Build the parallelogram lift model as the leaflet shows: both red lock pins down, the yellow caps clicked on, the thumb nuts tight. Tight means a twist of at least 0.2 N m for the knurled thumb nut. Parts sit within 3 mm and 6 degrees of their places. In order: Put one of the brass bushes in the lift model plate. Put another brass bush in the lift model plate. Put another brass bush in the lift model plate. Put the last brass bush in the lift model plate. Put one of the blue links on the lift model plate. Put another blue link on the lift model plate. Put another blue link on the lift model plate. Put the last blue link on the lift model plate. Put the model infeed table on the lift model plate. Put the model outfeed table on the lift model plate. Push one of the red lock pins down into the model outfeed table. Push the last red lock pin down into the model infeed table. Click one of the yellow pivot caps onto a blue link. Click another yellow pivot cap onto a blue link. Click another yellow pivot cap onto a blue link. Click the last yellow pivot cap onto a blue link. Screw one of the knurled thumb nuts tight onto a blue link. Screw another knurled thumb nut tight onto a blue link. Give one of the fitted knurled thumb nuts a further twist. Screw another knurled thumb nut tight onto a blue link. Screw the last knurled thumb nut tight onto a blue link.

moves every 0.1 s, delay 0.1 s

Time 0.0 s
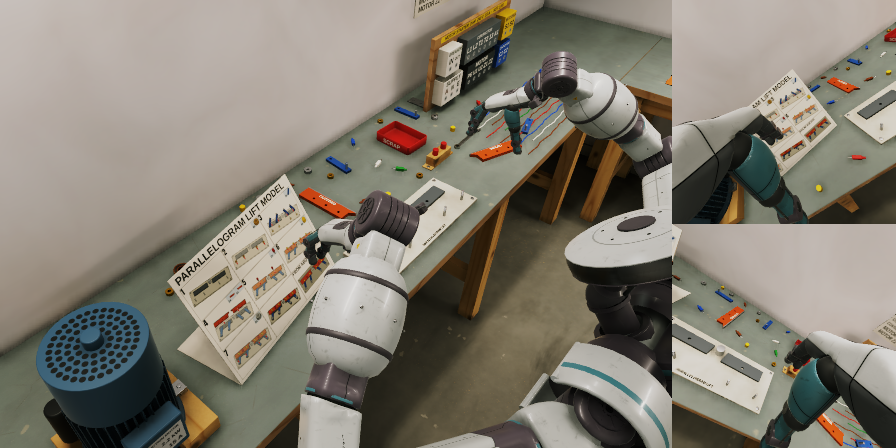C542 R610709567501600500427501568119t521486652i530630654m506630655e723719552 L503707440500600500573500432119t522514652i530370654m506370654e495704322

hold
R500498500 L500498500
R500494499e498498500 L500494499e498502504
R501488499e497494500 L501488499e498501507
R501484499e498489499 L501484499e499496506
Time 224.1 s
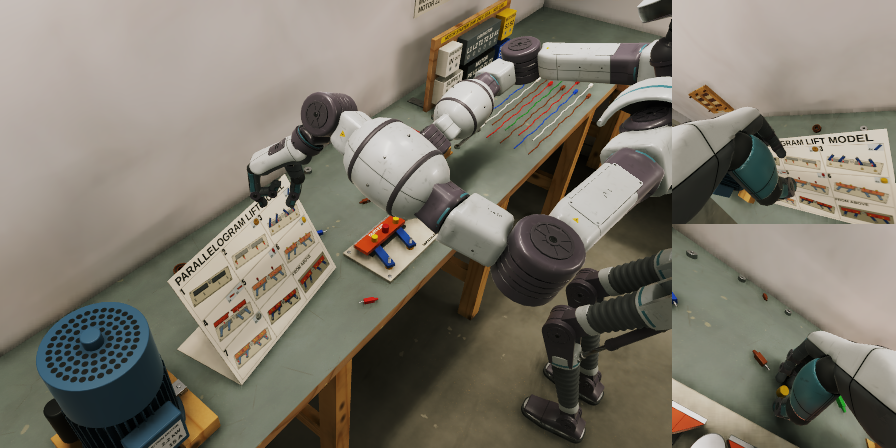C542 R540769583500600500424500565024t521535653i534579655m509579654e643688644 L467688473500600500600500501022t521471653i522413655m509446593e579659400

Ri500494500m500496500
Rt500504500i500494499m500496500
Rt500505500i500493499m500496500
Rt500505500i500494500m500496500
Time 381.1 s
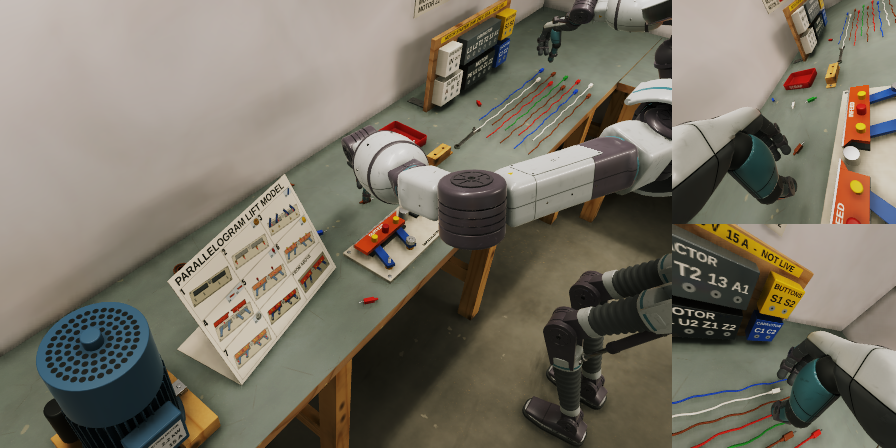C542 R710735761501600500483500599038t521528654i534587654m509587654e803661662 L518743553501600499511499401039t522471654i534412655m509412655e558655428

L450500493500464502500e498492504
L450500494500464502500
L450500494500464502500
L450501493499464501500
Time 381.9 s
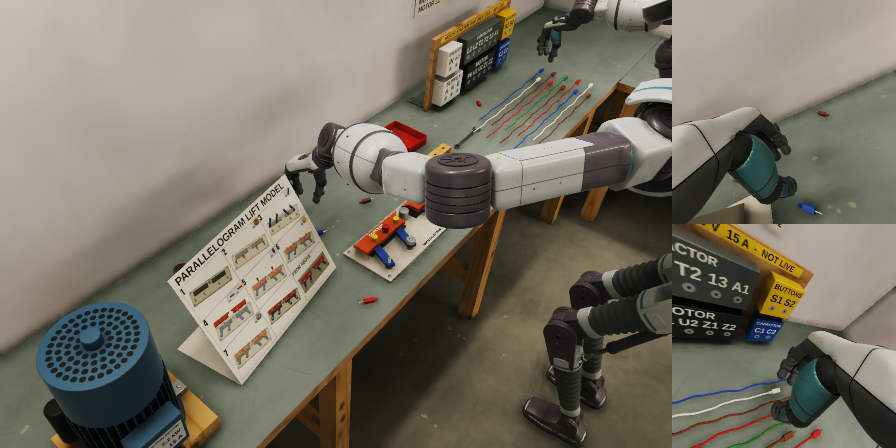C542 R710735761501600500483500599038t521528654i534587654m509587654e803661662 L476743547501600500591499460039t522472654i534412655m509412655e554653438

L450501494499464501500e486502542
L449501494499464501500e486501549
L450502494498464501500e486502557
L450504495498464502500
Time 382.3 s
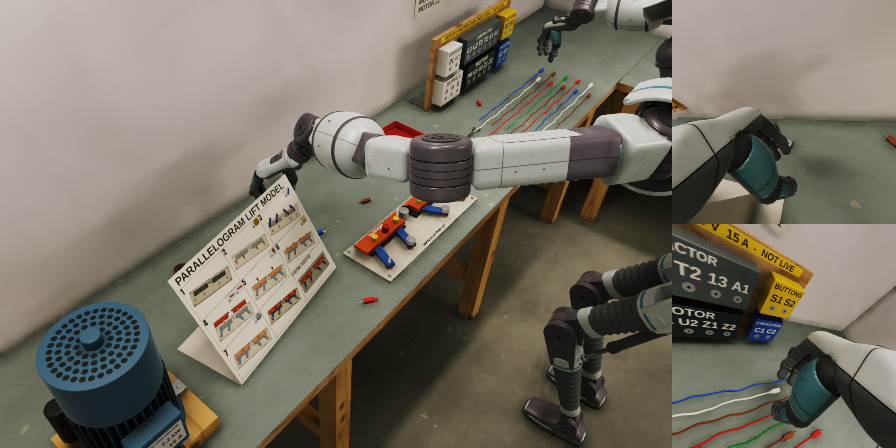C542 R710735761501600500483500599038t521528654i534587654m509587654e803660662 L455743544501600501599499510039t522472654i534412655m509412655e548652455

L451509495498466502500
L455516496498473501500
L460524496498481501500
L471530497499489501500
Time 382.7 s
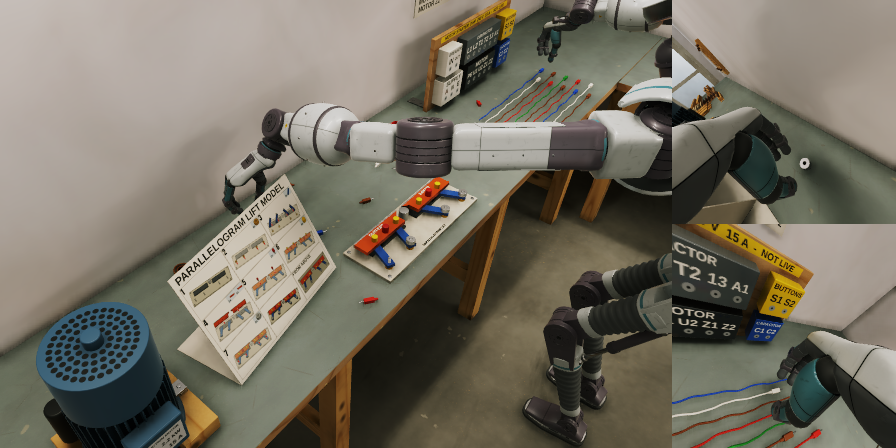C542 R710735761502600500483500599038t521528654i534587654m509587654e803660662 L436748541501600501586499551039t522472654i534412655m509412655e544659480

L483532499499496502500
L493527500
L498519501
L500510500
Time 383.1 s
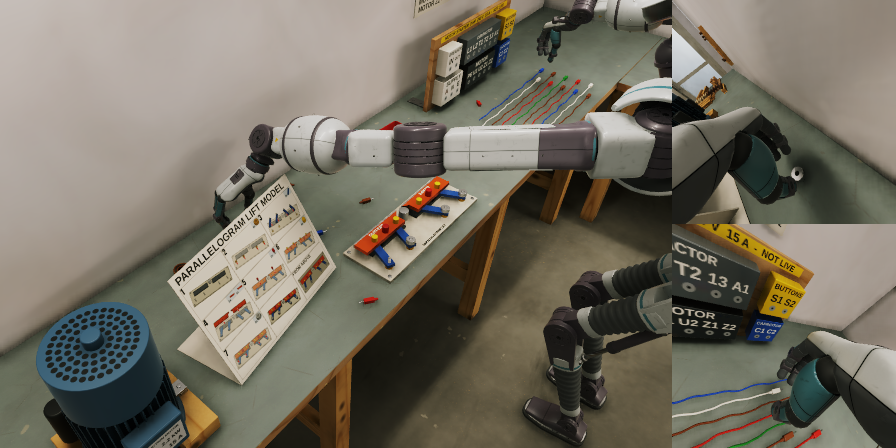C542 R710735761502600500483500599038t521528654i534587654m509587654e802661662 L429759540500600500582500557039t522472654i534412655m509412655e546671496

L500506501
L500503501
hold
hold
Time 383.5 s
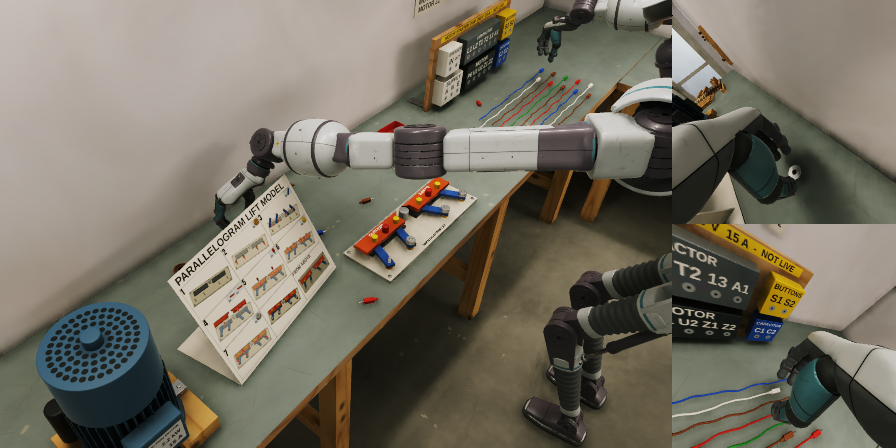C542 R710735761501600500483500599038t521528654i534587654m509587654e803660662 L429761541500600500583501557039t522472654i534412655m509412655e546673498

hold
L500505502
L500510505e502505512
L501515505
L500514503
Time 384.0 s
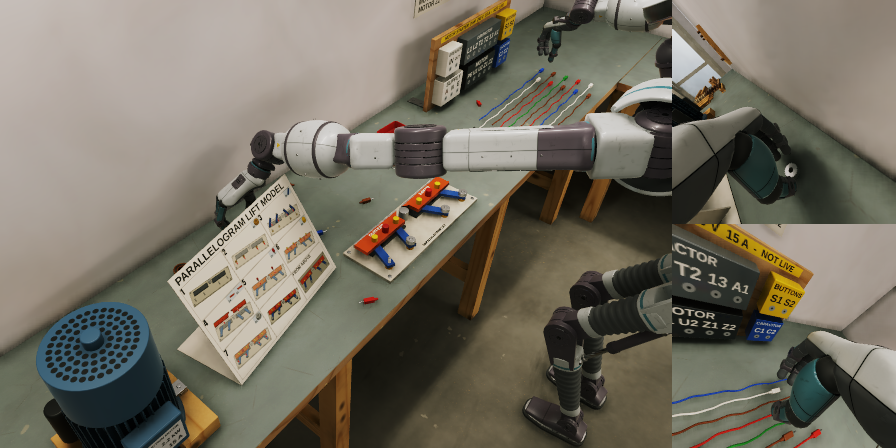C542 R710735761501600500483500599038t521528654i534587654m509587654e803660662 L429764542500600500583501556039t522472654i534412655m509412655e547674500

L500512501
L500508500
L500506499
L500505500
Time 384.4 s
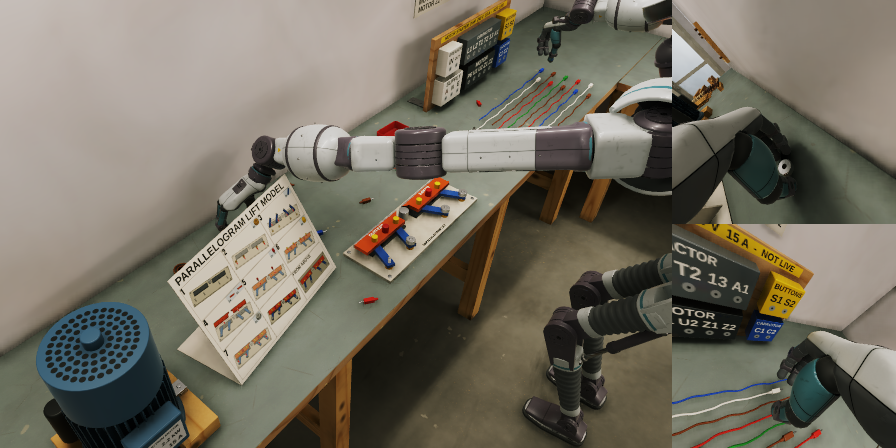C542 R710735761501600500483500599038t521528654i534587654m509587654e803660662 L429769542500600500583501556039t522472654i534412655m509412655e547677503

hold
L500502500
Lt500496500i500503500m500503500
Lt500493500i500506500m500506500
hold
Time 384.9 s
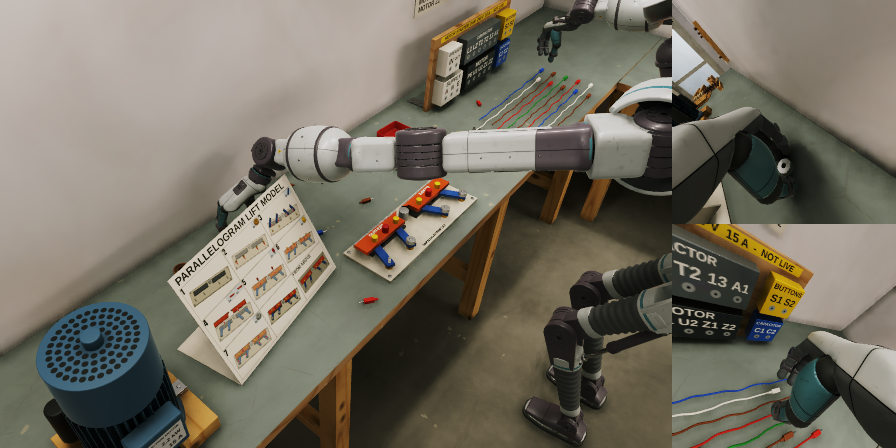C542 R710735761501600500483500599038t521528654i534587654m509587654e803660662 L429769542500600500583500556038t521471653i534413655m509412655e548678503

Lt500493500i500506500m500506500
Lt500494500i500506500m500506500
Lt500494500i500506500m500506500
Lt500493499i500506499m500506499
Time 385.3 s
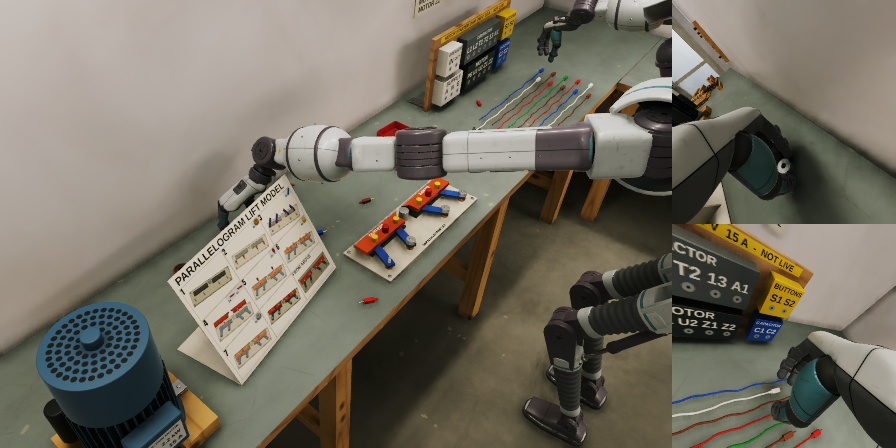C542 R710735761501600500483500599038t521528654i534587654m509587654e803660662 L429769542500600500583500556025t521466654i534420655m509420655e548678503

Lt500492499i500506499m500506499
Lt500497499i500506500m500501499
Lt501494498i499501500m500502499
Lt501489497i499502499m500504498
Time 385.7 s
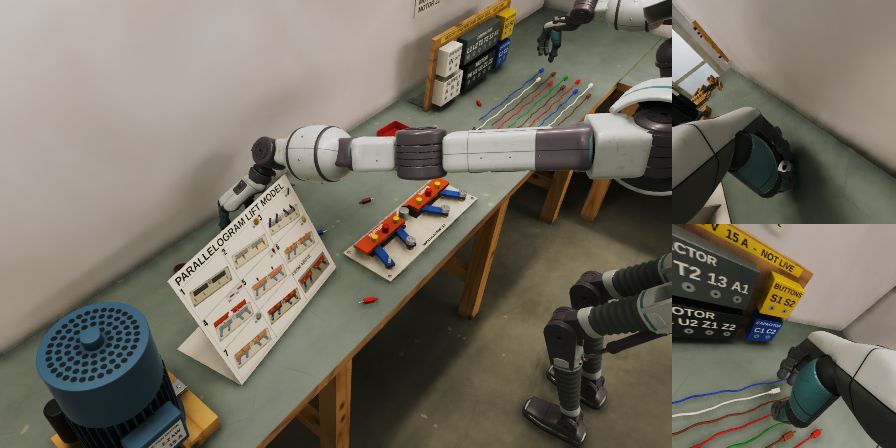C542 R710735761501600500483500599038t521528654i534587654m509587654e803660662 L429769542500600500583500556019t521464654i534426655m509424655e548678503

Lt502484496i499504498m500506498
hold
hold
L500493499
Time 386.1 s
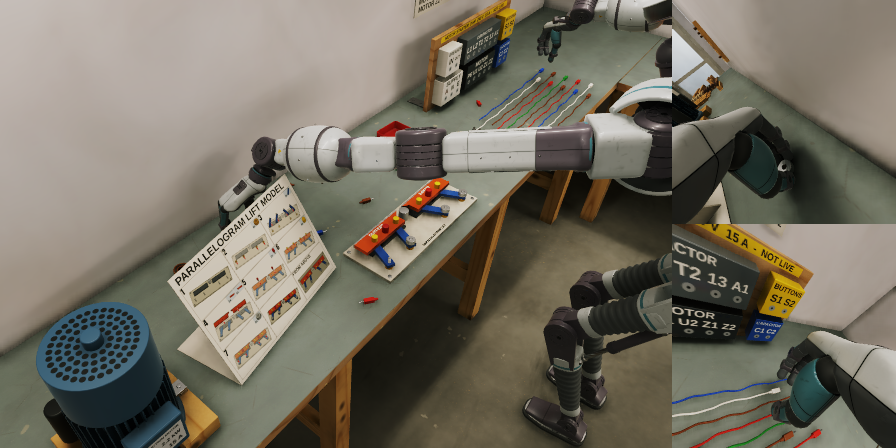C542 R710735761501600500483500599038t521528654i534587654m509587654e803660662 L429769542500600500583500556017t521462653i534425655m509424655e548678503

L501483499
L507469500500500500500
L518463500e492462465
L532464500e493459455
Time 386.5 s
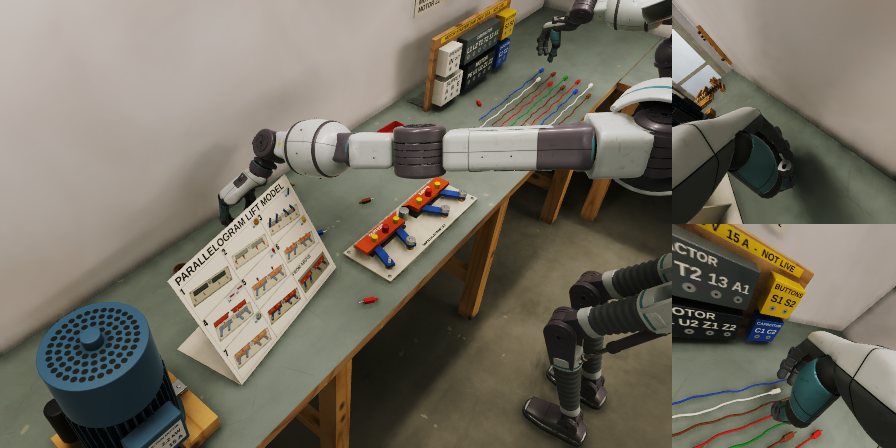C542 R710735761501600500483500599038t521528654i534587654m509587654e802660662 L431761542499600500583501556017t522462653i534425655m509424655e546673498

L545472500
L554483501
L560490501
L564497500e503485463
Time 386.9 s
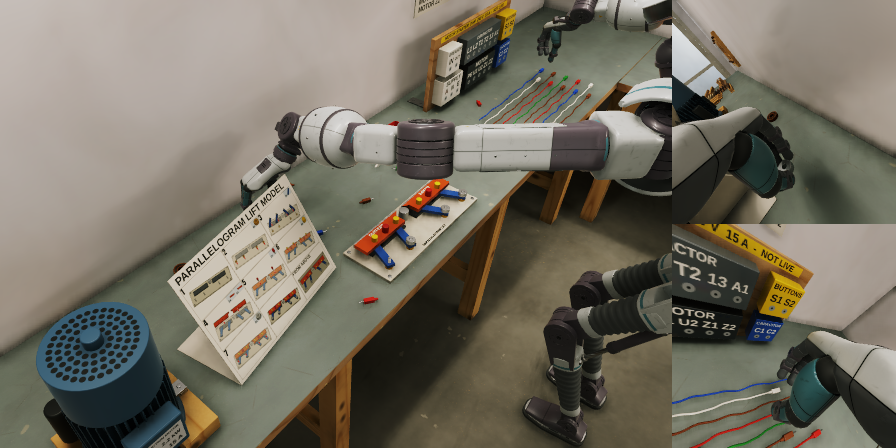C542 R710735761501600500483500599038t521528654i534587654m509587654e803661662 L450750542498600500583502556017t522462653i534425655m509424655e545658478

L565499498e505487465
L564500495e506490467
L563500490
L552500489500511498500t500487497i499506498m499507497
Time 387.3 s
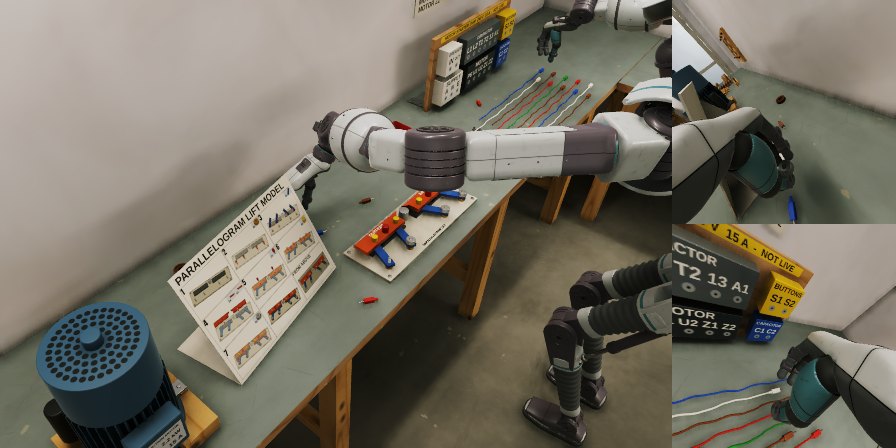C542 R710735761501600500483500599038t521528654i534587654m509587654e803660662 L476750541498600500583502556017t522462653i534425655m509424655e547653462

L538502489499524498500
L527501490499533498500e515499453
L524501490500536498500e518499451
L523500490500537498500
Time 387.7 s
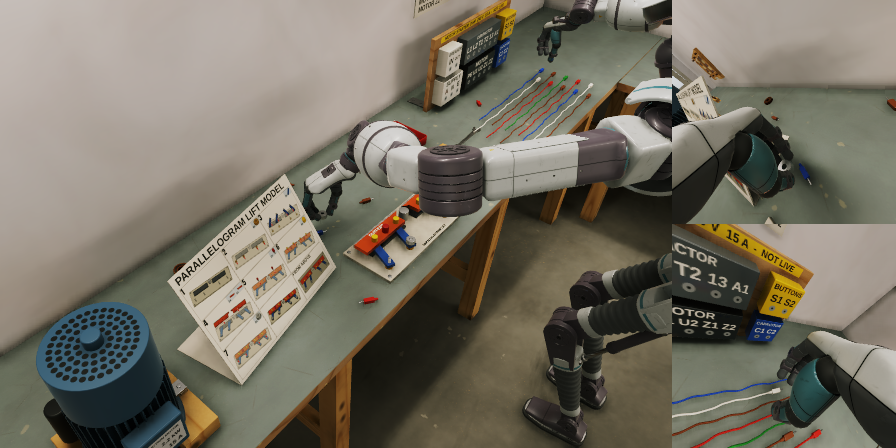C542 R710735761501600500483500599038t521528654i534587654m509587654e803661662 L491750537499600499597501525017t521462654i534425655m509424655e551652445

L523500490501538499500e525512447
L522500488501538499500e527513448
L521501486501537499500
L521500486501537499500
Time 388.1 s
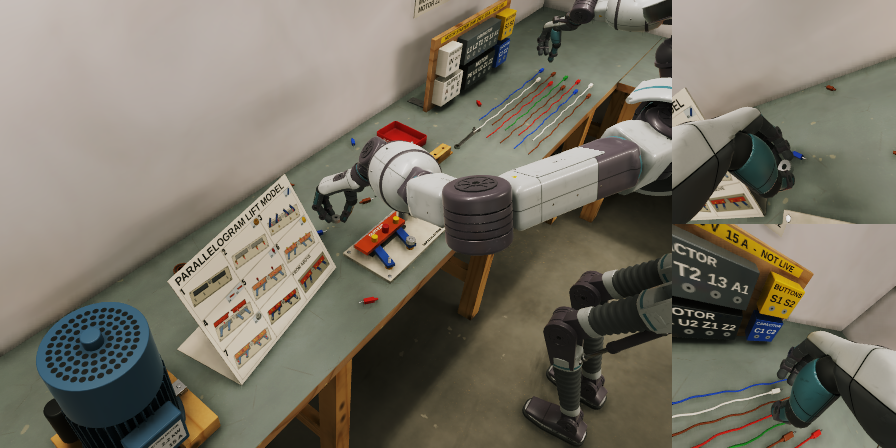C542 R710735761501600500483500599038t521528654i534587654m509587654e803660662 L501750532500600499596500472017t521462654i534425655m509424655e560655424

L521499487501537499500
L518500487501535499500
L516500487501532499500
L514500487501530500500
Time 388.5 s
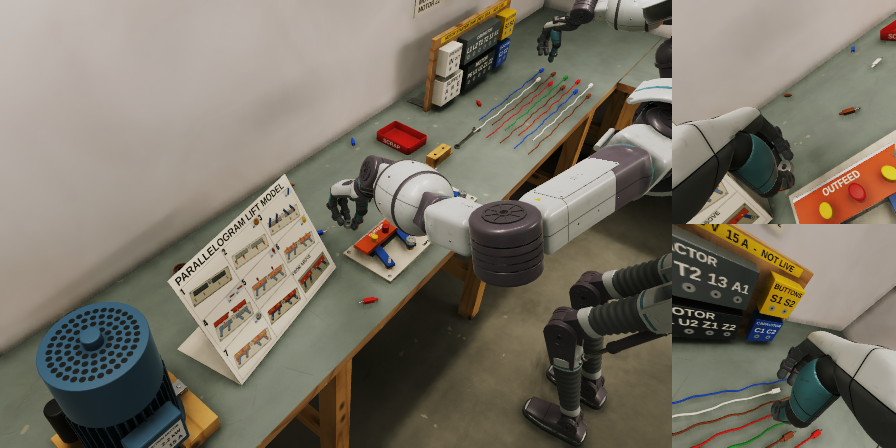C542 R710735761501600500483500599038t521528654i534587654m509587654e803661662 L509750527500600498570499429017t521462654i534425655m509424655e570658410

L513499487501529500500
L513500488501528499500
L513500488501528499500
L513500488500529499500
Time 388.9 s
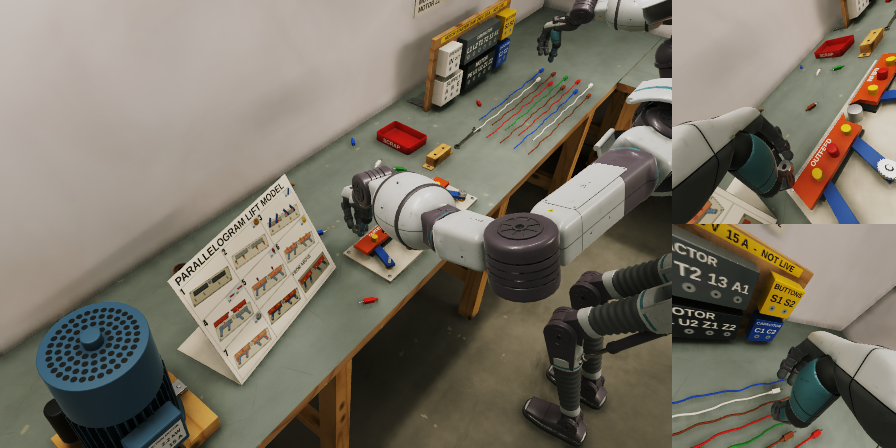C542 R710735761501600500483500599038t521528654i534587654m509587654e803661662 L515750521499600499536499407017t521462654i534425655m509424655e575660404

L514500487500530499500
L516500486500533499500
L517501484500536499500
L517501484500537499500
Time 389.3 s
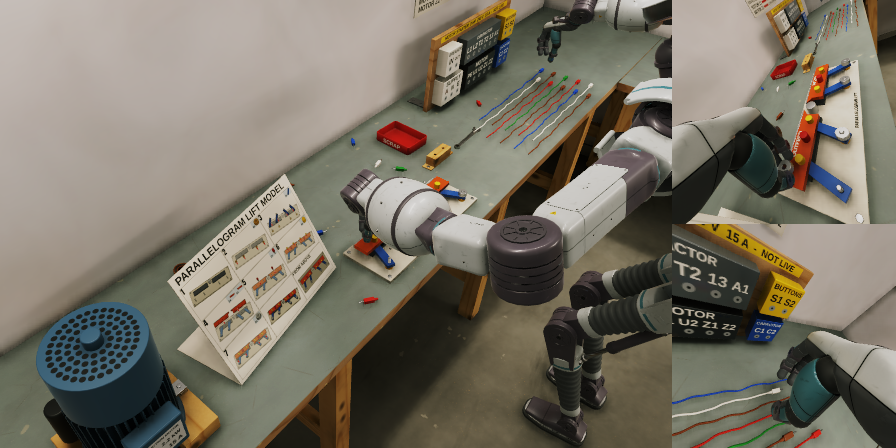C542 R710735761501600500483500599038t521528654i534587654m509587654e803661662 L522750516499600499492499400017t521462654i534425655m509424655e576661402

L517501484500537499500
L517501484499537499500
L518502484499537499500e487496514
L518503485499537498500
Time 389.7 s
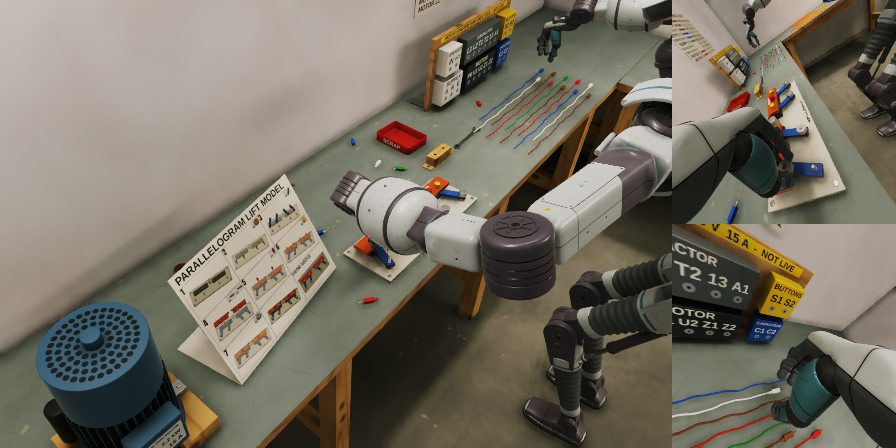C542 R710735761501600500483500599038t521528654i534587654m509587654e803661662 L529751509499600500443499418017t521462654i534425655m509424655e574660405

L516504486499535499500
L513507488499530499500
L509507491499524499500
L504507496499517499500
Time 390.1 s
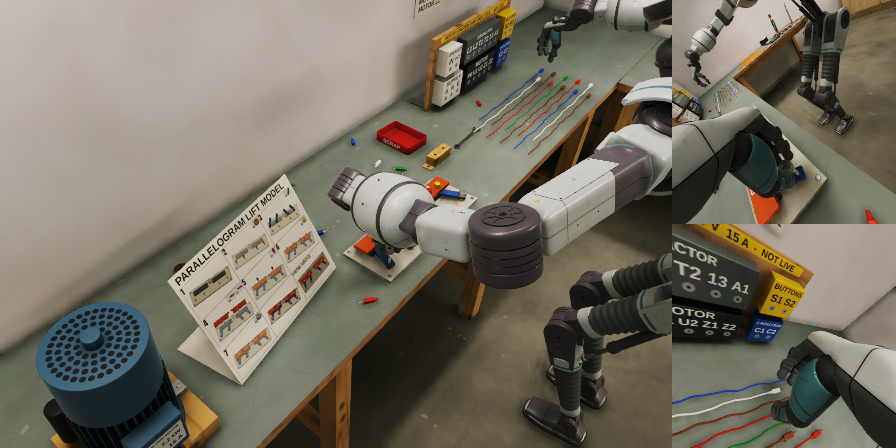C542 R710735761501600500483500599038t521528654i534587654m509587654e802660662 L535753503499600500412500452017t521462654i534425655m509424655e570660410

L501506499499511499500
L500504500499506500500
L500502500499503500500
hold
